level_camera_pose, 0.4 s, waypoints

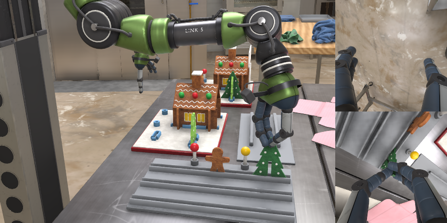R 207 347 745, -6 99 11, -46 -13 88, 0, tips 0 -5 144, 12 2 145, -12 10 146. L -112 475 1719, 15 92 36, -35 39 -85, 126, tips 0 75 145, 12 -74 147, -12 -74 147. Base. Camera 1334, -1 35 94, 100 3 0
R552587436494599511454487588000t500500500i500500500m500500500 L472619680515592536465539415126t500500500i500500500m500500500 B500500500

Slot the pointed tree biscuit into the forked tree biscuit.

R547572443t500507497i500495498m500493497
